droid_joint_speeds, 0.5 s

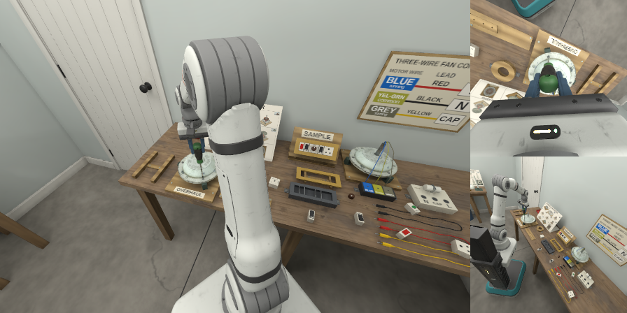R joints 11 16 105 0 58 -168, 534 -94 228, 0 0 -100, 39 92 0, 31. Torso joints 466. Base. Head -35 43. Camera -8 103 706, 60 -42 -68, -57 -82 0

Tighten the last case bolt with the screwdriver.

[-0.01, 0.02, 0.02, 0.00, -0.05, 1.43, 0.80, -0.001, 0.000, 0.000, 0.000, 0.00, 0.00]
